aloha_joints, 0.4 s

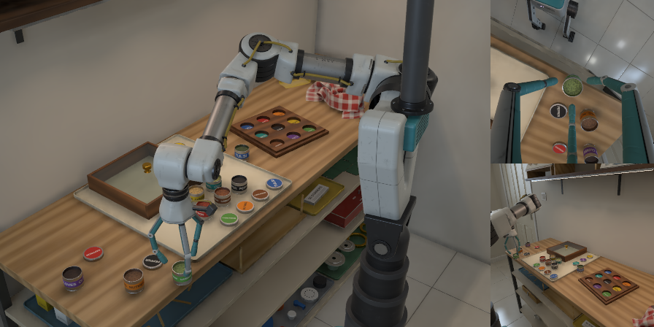R joints 106 -16 -109 89 102 -69 23, 436 276 58, 0 -1 -100, 20 98 -1, 69, tips 0 -41 199, 36 20 199, -36 20 199. Torso joints 304. Base. Camera -213 1184 1047, 39 -75 -54, -89 -46 0
[1.846, -0.275, -1.901, 1.561, 1.780, -1.206, 0.399, 0.40, 0.000, -0.041, 0.199, 0.036, 0.020, 0.199, -0.036, 0.020, 0.199, 0.304, 0.000, 0.000, 0.000]

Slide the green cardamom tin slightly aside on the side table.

[1.838, -0.272, -1.909, 1.567, 1.767, -1.192, 0.401, 0.37, 0.000, -0.037, 0.199, 0.033, 0.019, 0.199, -0.033, 0.019, 0.199, 0.304, 0.000, 0.000, 0.000]
